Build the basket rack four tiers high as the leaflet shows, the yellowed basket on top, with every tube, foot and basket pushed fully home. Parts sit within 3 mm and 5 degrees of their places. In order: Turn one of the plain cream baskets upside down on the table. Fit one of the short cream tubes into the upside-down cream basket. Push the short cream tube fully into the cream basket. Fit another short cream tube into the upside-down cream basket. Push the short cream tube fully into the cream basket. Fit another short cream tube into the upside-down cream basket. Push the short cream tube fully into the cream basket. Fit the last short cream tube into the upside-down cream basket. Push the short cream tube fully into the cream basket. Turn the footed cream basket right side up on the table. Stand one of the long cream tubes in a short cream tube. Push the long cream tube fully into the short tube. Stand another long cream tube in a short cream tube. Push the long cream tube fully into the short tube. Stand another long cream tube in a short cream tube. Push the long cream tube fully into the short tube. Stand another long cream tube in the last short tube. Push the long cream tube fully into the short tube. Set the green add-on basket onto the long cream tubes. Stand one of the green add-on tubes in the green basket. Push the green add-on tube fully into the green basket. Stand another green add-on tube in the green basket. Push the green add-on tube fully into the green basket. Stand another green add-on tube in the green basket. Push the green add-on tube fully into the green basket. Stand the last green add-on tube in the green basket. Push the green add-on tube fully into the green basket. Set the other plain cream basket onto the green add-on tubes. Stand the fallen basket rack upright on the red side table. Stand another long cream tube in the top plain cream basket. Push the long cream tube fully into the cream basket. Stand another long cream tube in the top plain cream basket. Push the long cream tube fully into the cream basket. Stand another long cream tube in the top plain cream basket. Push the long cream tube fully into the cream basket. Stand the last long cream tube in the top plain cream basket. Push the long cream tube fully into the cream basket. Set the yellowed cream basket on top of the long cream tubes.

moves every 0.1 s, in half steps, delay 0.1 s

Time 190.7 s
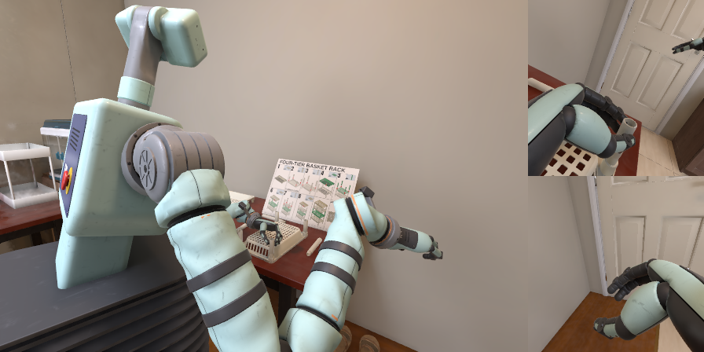C513 R579569375544566561583495444034t512516604i520562605m505562605e498577311 L506604449510536407400505492012t514475604i520450606m505452606e409584467

L498488499500502504500
L503476499502502512500
L509478499500500522500
L513488501499500530500
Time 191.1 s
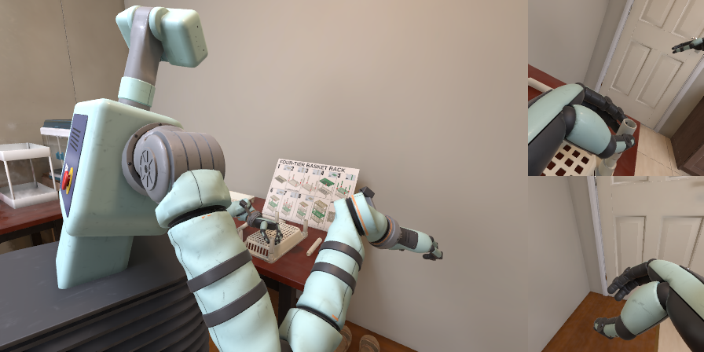C513 R579569375544566561583495444034t512516604i520562605m505562605e498577311 L507602448507537407400501493012t513475604i520450606m505452606e410583469

L514494502499500534500
L514496503499500534500
L510498502500500526500
L506498500499500517500
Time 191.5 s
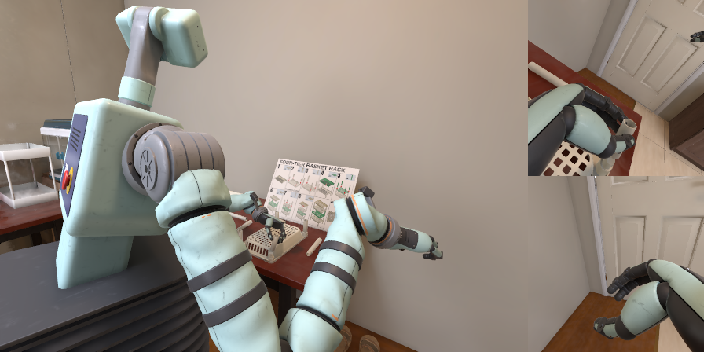C513 R579569375544566561583495444034t512516604i520562605m505562605e498577310 L510601449498536407403476493012t513475604i520450606m505452606e415578476

hold
L498496499501500503500
hold
hold
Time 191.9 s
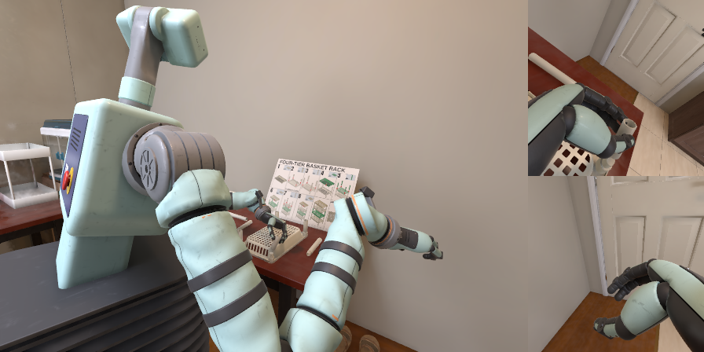C513 R579569375544566561583495444034t512516604i520562605m505562605e497577310 L511601449495535407405468493012t513475604i520450606m505452606e417576477

L498504499
L498510499499498502500
L497510501
L497508501
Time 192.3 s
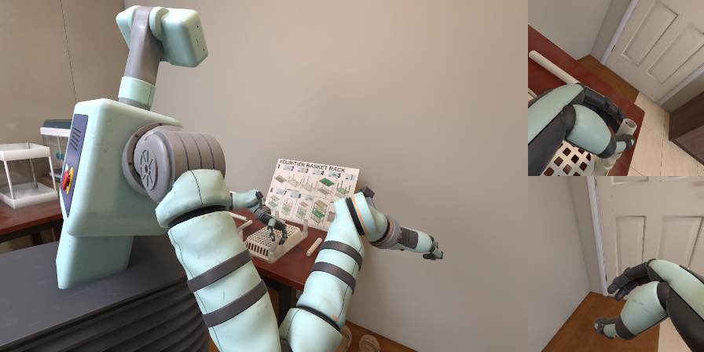C513 R579569375544566561583495444034t512516604i520562605m505562605e497577310 L511603449495535407406468492012t513475604i520450606m505452606e418576477

L496504500
L494500500
L492498499
L489498500499500497500
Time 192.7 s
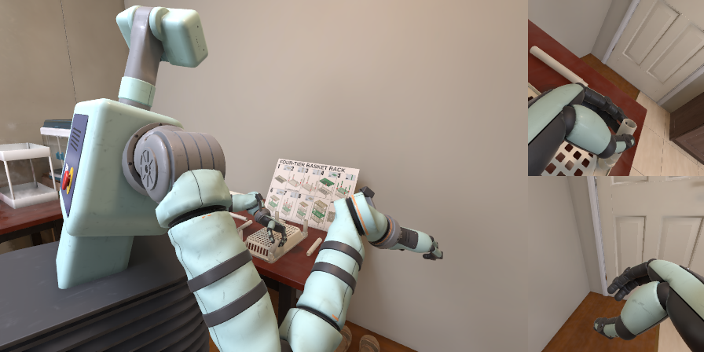C513 R579569375544566561583495444034t512516604i520562605m505562605e498577310 L510604449496535407406467492012t513475604i520450606m505452606e417577476

L487496499501500487500
L486496498502500475500
L484496498503500467500
L483496499503500467500
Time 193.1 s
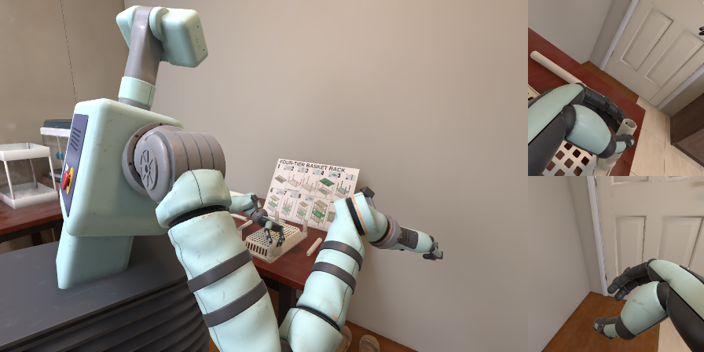C513 R579569375544566561583495444034t512516604i520562605m505562605e498577310 L508604449499536407403477492012t513475604i520450606m505452606e413579475

L486498498501500470500
L490500498501500472500
L492502499501500481500
L496504498501502492500
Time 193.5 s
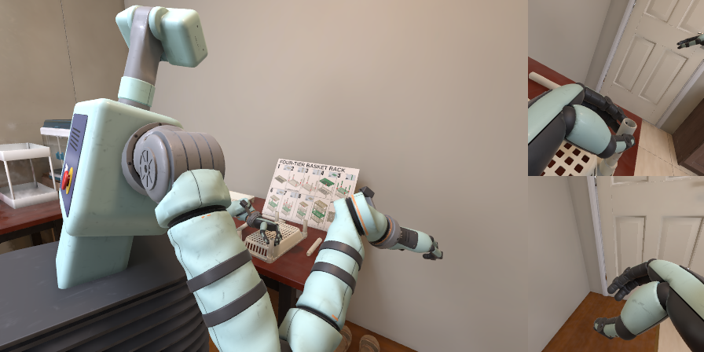C513 R579569375544566561583495444034t512516604i520562605m505562605e498577310 L506604448508537408400501491012t514475604i520450606m505452606e408584469

L498504499499502497500
Lt498485495
hold
hold
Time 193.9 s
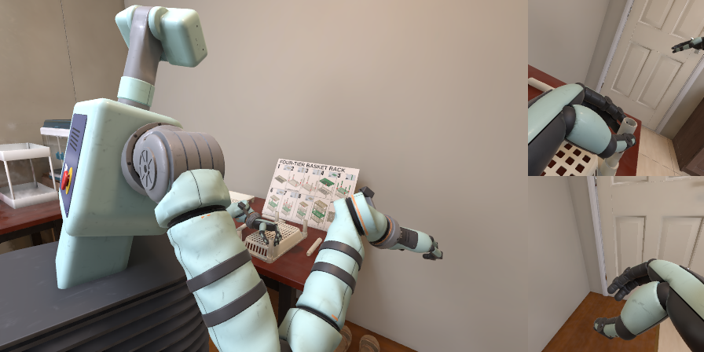C513 R579569375544566561583495444034t512516604i520562605m505562605e498577311 L506604449509537407400505492012t515475604i520450606m505452606e409584468

L498488499500500504500
L503474499500500511500
L508476501501500520500
L510488502499502528500
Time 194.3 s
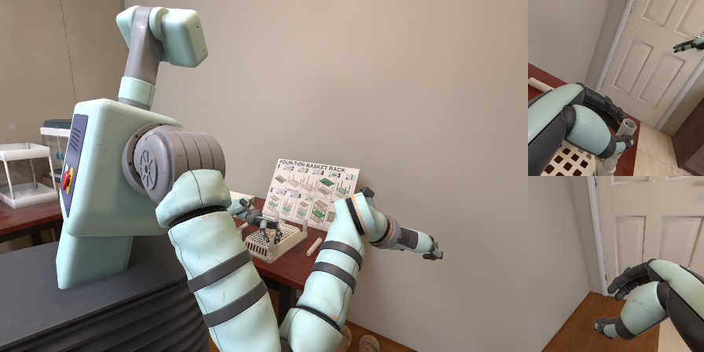C513 R579569375544566561583495444034t512516604i520562605m505562605e498577311 L506601448507537407400499492012t513475604i520451606m505452606e408583470

L510496502500502532500
L512496503500502532500
L510496502499502523500
L506496500500500515500
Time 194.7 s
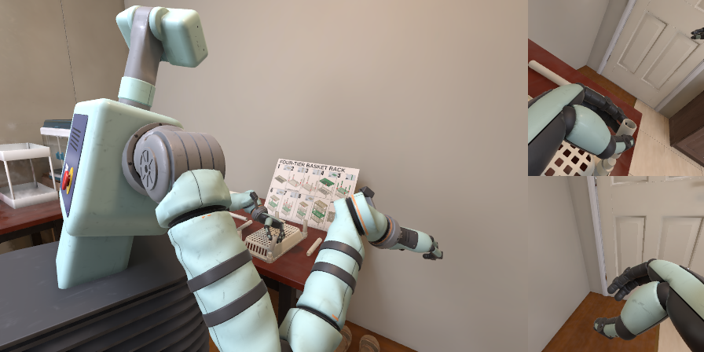C513 R579569375544566561583495444034t512516604i520562605m505562605e498577310 L509601449497537407403476494012t513475604i520451606m505452606e414578476

hold
L497498501
hold
hold
L498504499499498508500
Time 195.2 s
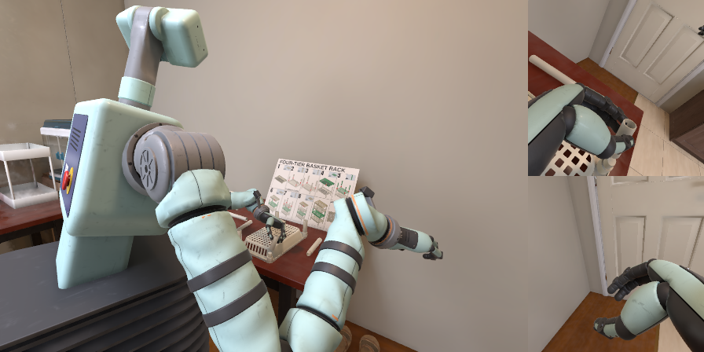C513 R579569375544566561583495444034t512516604i520562605m505562605e497577310 L509601449495537407404471493012t513475604i520451606m505452606e416576478

L500510500500494515500
L500510500500496511500
L496506498
L494504500
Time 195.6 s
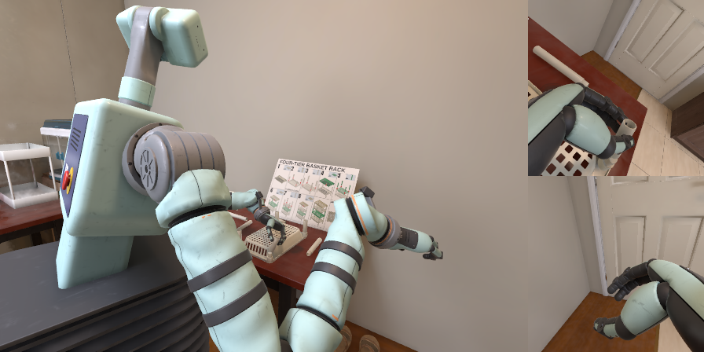C513 R579569375544566561583495444034t512516604i520562605m505562605e498577310 L510603449495536407407464491012t513475604i520451606m505452606e417576478

L492500499t501485496m499510495
L492498499
L491498501501500498500
L487496499502500486500
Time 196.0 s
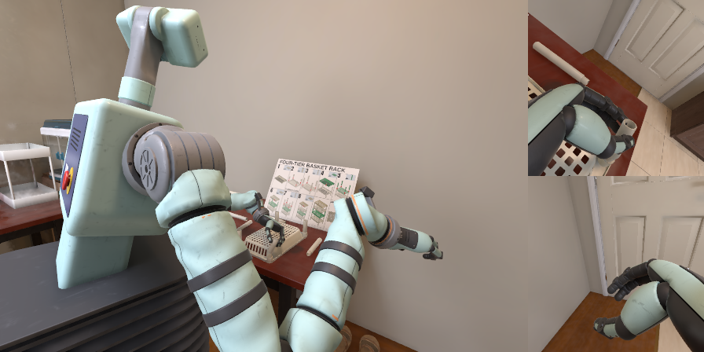C513 R579569375544566561583495444034t512516604i520562605m505562605e498577310 L509604449495536407407464491012t513476604i520451606m505452606e416576478

L486496498503500473500
L484496498503500467500
L484498498503500467500
L486500498502500468500
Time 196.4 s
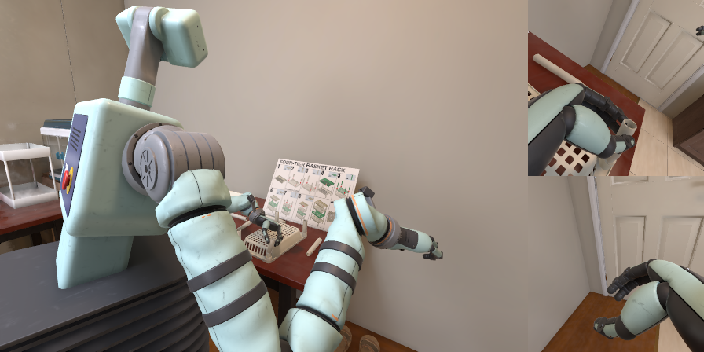C513 R579569375544566561583495444034t512516604i520562605m505562605e498577310 L506604449501538408402480491012t513476605i520451606m505452606e410580475

L487502499503500473500
L492504499502500484500
L496504498501500492500
hold
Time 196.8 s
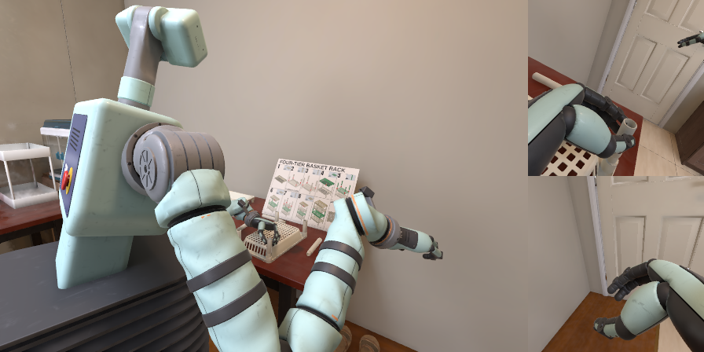C513 R579569375544566561583495444034t512516604i520562605m505562605e498577310 L504604449509539408400499490012t514476605i520451606m505452606e406583470

hold
L501488498498500504500e506500500
L503474499500500511500e509494510
L509476499498500521500
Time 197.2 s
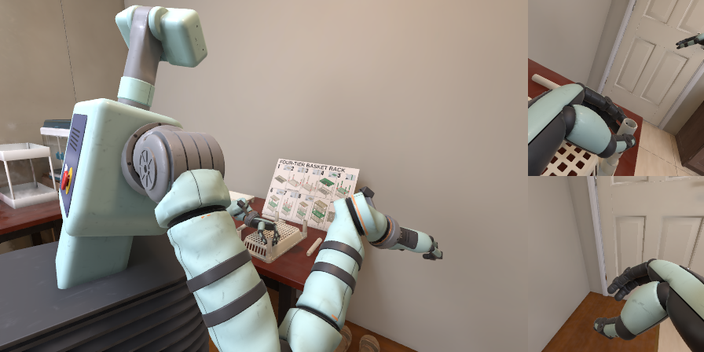C513 R579569375544566561583495444034t512516604i520562605m505562605e498577311 L504604449509539408400500490012t514476605i520451606m505452606e406584470

L513490501497502529500
L514496503499502534500
L514496503500500532500
L510496502499500523500i499507497m500508496
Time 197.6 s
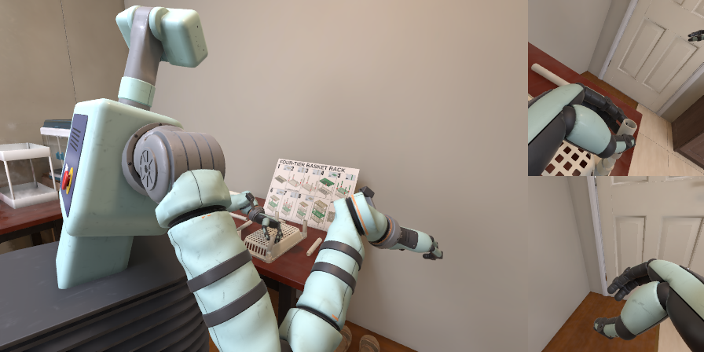C513 R579569375544566561583495444034t512516604i520562605m505562605e498577310 L507601449500538408403479491012t513476605i520451606m505452606e411579476

L504498500500500515500
L500496500501502509500
hold
hold
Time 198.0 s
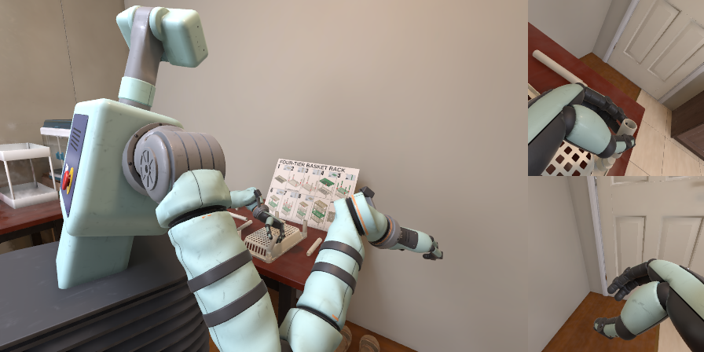C513 R579569375544566561583495444034t512516604i520562605m505562605e498577310 L509601449494537407406466492012t513476605i520451605m505452606e416576479

hold
L496488505503498499500
L491478511508498501500
L480476522516498502500
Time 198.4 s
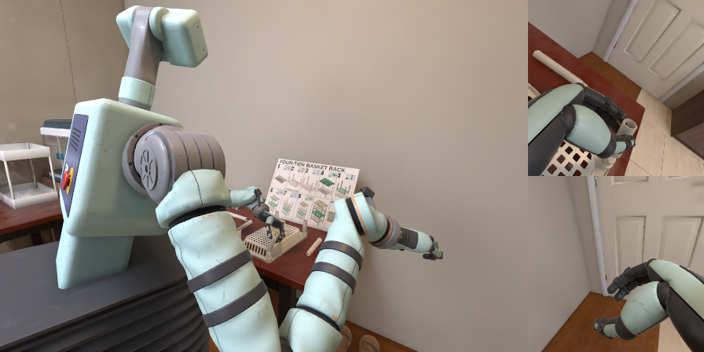C513 R579569375544566561583495444034t512516604i520562605m505562605e498577310 L508600450495538408406466491012t513476605i520451605m505452606e415576479

L473478534524498504500
L470486542528498505500
L466494545532498507500
L466498546534498507500
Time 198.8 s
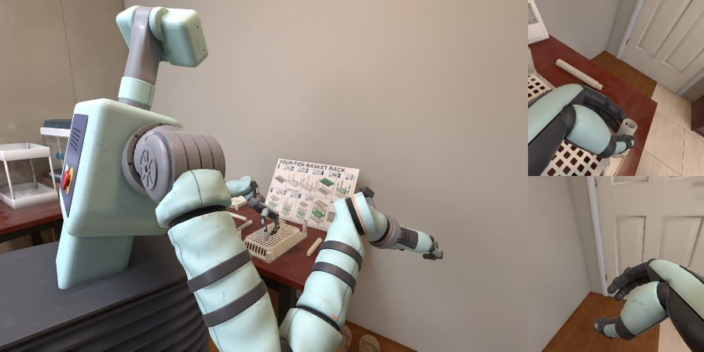C513 R579569375544566561583495444034t512516604i520562605m505562605e498577310 L503597457495553415408465484012t513476605i520451605m505452606e410572487

L465500548534498507500
L463502547534498507500
L463502547534496506500
L465502548534496506500
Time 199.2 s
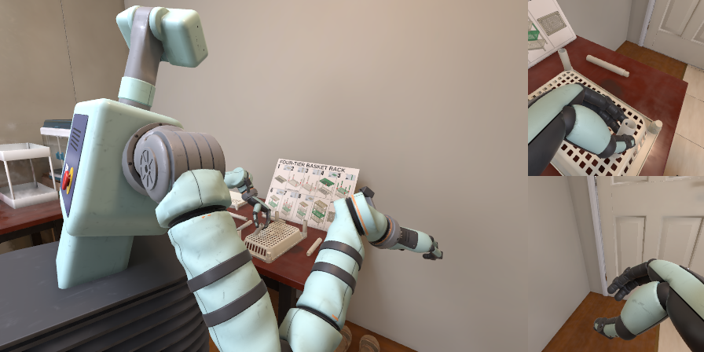C513 R579569375544566561583495444034t512516604i520562605m505562605e498577310 L496598468493573432410466472012t513476605i520451605m505452606e404566494

L466502546534498507500e481484516
L466504546536498508500e482486512
L466504546536498508500e481486514
L464504546534498507500
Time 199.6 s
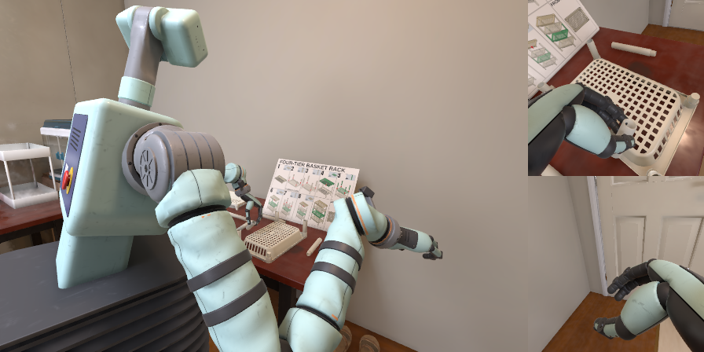C513 R579569375544566561583495444034t512516604i520562605m505562605e497577310 L488600479491588453413470461012t513476605i520451605m505452606e398563498

L465504544534496507500
L466502545536496508500
L466504546536496506500
L464506546534498506500
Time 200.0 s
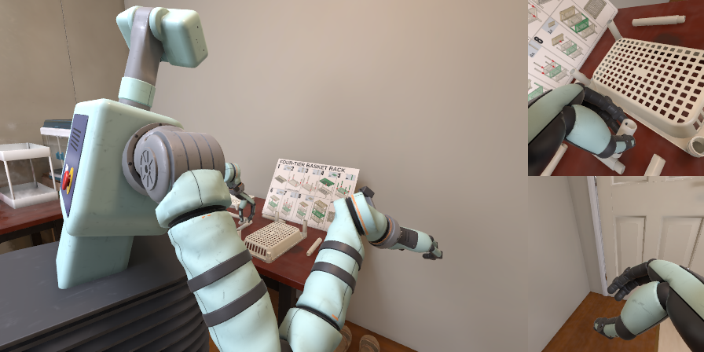C513 R579569375544566561583495444034t512516604i520562605m505562605e498577310 L480602491486597478416477452012t513476605i520451605m505452606e393559501

L464504546534498507500
L466506546536496508500
L466506545536496508500
L467508543534496507500
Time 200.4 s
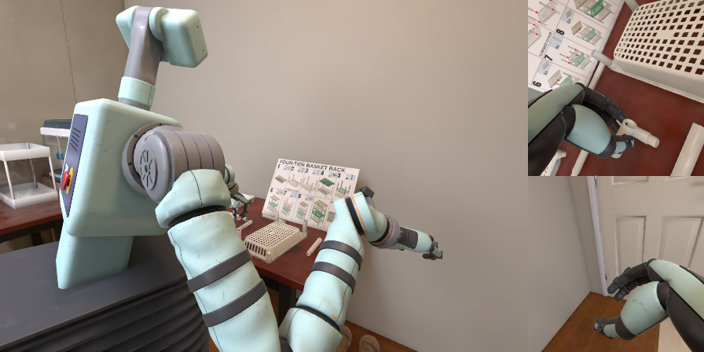C513 R579569375544566561583495444034t512516604i520562605m505562605e498577310 L473604502481598504418486445012t513476605i520451605m505452606e388558502

L469514539530498506500
L475520533526498504500
L481528525520498504500
L488536514512498503500
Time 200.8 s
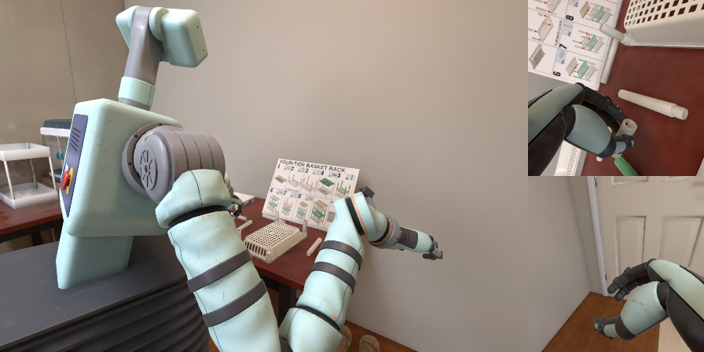C513 R579569375544566561583495444034t512516604i520562605m505562605e498577310 L466607512476594525419496441012t513476605i520451605m505452606e384558501

L494538504506500500500
L497532501
L497524501
L498516499
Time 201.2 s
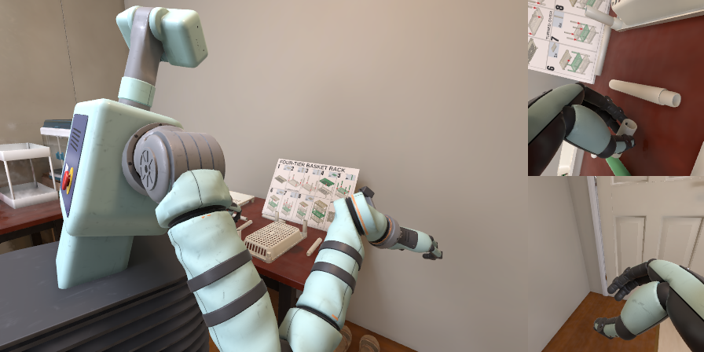C513 R579569375544566561583495444034t512516604i520562605m505562605e498577311 L465616514475592531420498440012t513476605i520451605m505452606e384562499

L498508499
hold
hold
hold
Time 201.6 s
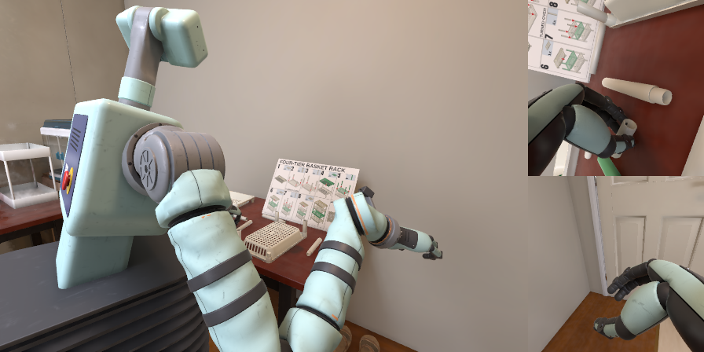C513 R579569375544566561583495444034t512516604i520562605m505562605e498577311 L464618514475592531420498440012t513476605i520451605m505452606e384562498

Lt500492498i499503499m500504498
Lt500501500i500501500m500501500
Li500499500m500499500
Lt500501500i500498500m500498500
Lt500501500i500497500m500498500
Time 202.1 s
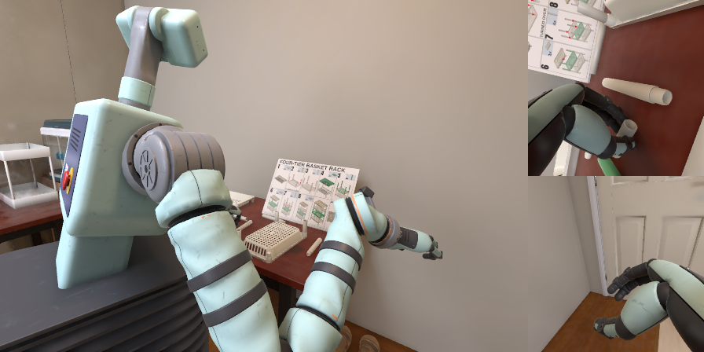C513 R579569375544566561583495444034t512516604i520562605m505562605e498577311 L464618514475592531420498440015t513478605i520450605m505451606e384562498

Lt500502500i500497500m500497500
Lt500507500i500491500m500489500
Lt500512500i500486500m500485499
Lt500515499i500482500m500483499
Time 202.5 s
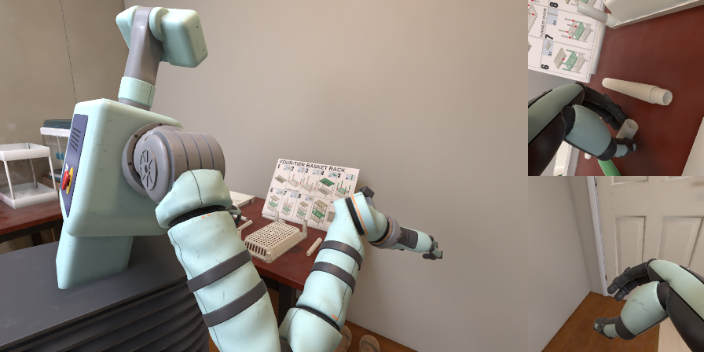C513 R579569375544566561583495444034t512516604i520562605m505562605e498577311 L464618514475592531420498440031t513484605i520441605m505440606e384562498

Li500486500m500486500
Lt500506500m500492500
Lt500502500
hold
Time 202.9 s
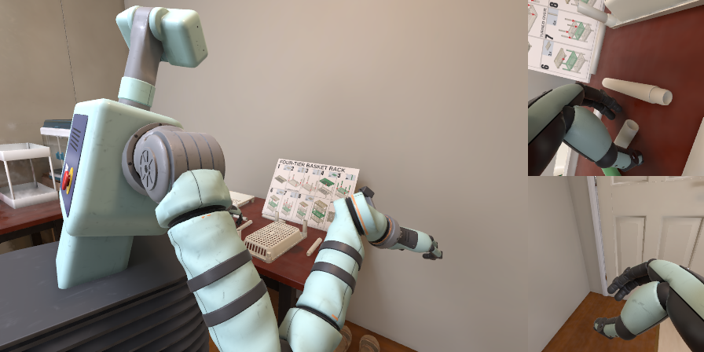C513 R579569375544566561583495444034t512516604i520562605m505562605e498577311 L464618514475592531420498440055t513495604i521427605m505427605e384562498

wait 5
L499486497
L499466497
L498444499
L498422499e503472519
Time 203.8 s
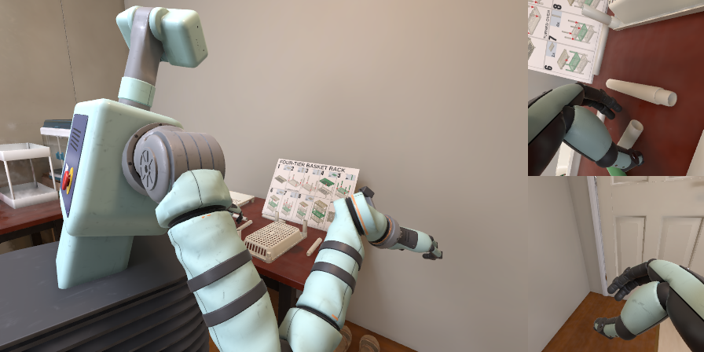C513 R579569375544566561583495444034t512516604i520562605m505562605e498577311 L464615514475592531420498440055t513495604i521427605m505427605e383561499

L500408500e506466522
L500404500e507468520
L498406499e509470519
L498410499e514470519
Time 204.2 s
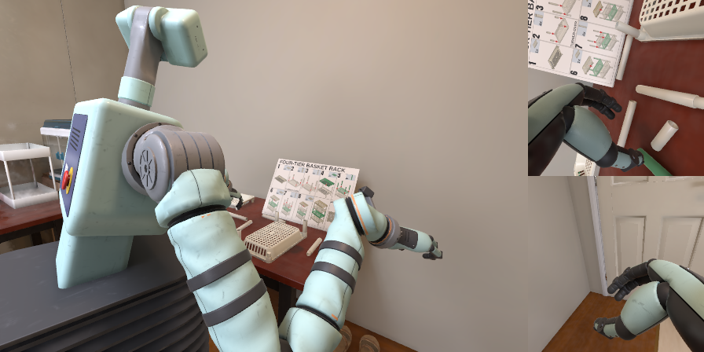C513 R579569375544566561583495444034t512516604i520562605m505562605e498577310 L465596514476592531420499441055t513495604i521427605m505427605e383555503

L498424499
L500446500
L500468500
hold
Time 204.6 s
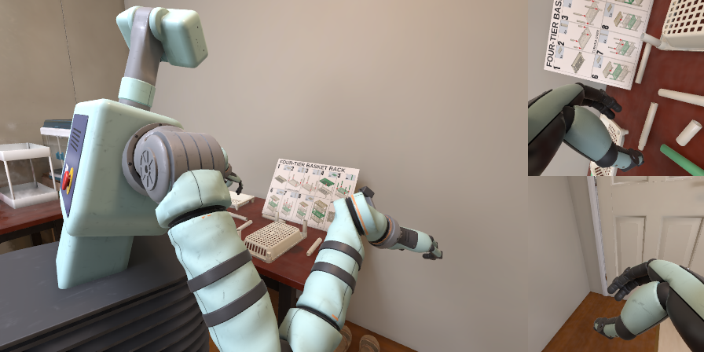C513 R579569375544566561583495444034t512516604i520562605m505562605e498577311 L465581514476592531420498441055t513495604i521427605m505427605e385549506

hold
hold
hold
B501500500
B509503500
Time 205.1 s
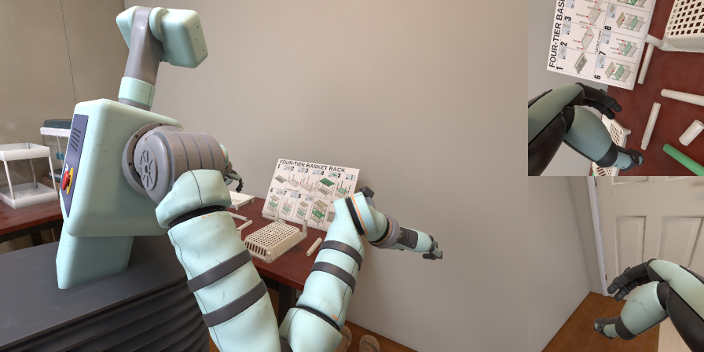C513 R579569375544566561583495444034t512516604i520562605m505562605e498577311 L465579514475592531420498440055t513495604i521427605m505427605e385548507

B523507500
B534511500
B536512500
B529509500
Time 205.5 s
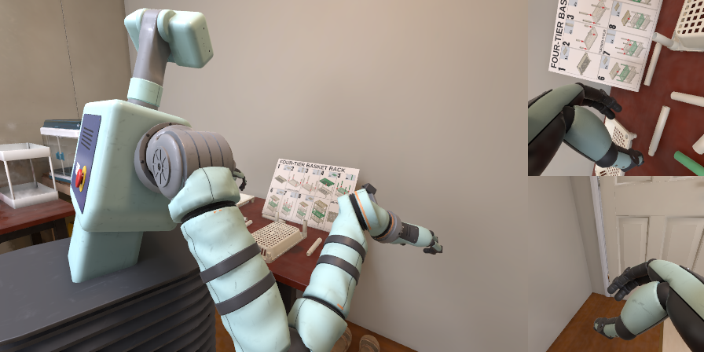C513 R586569384544566561583495444034t512516604i520562605m505562605e505577322 L471580523475592531420498440055t513495604i521427605m505427605e393549518

B515504500
hold
hold
hold
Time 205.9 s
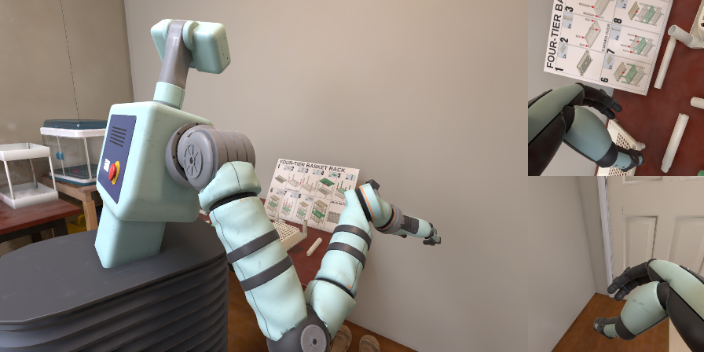C513 R589569390544566560583495444034t512516604i520562605m505562605e507577325 L474580529475592531420498440055t513495604i521427605m505427605e395548521

hold
hold
hold
hold
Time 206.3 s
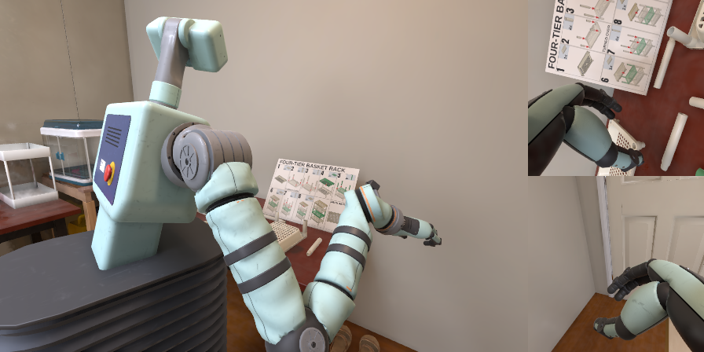C513 R589569389544566560583495444034t512516604i520562605m505562605e507577325 L475580529475592531420498440055t513495604i521427605m505427605e395548521

hold
hold
L503494503502506494500
L506490507505512487500
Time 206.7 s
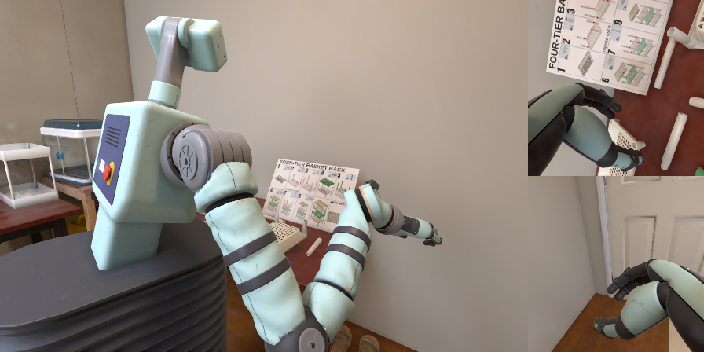C513 R589569389544566561583495444034t512516604i520562605m505562605e507577325 L474579528475592531420498440055t513495604i521427605m505427605e395548521

L506486507506518481500
L508484508508522475500
L507486509513526475500
L503490508514528477500
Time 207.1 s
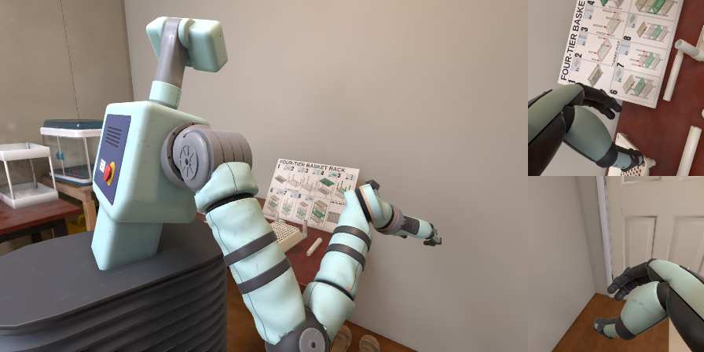C513 R589569389544566561583495444034t512516604i520562605m505562605e507577325 L477577530492592537414512451055t513495604i521427605m505427605e388547521

L502492505515528480500
L502494505515528480500
L500496504517530481500
L499498502518530483500
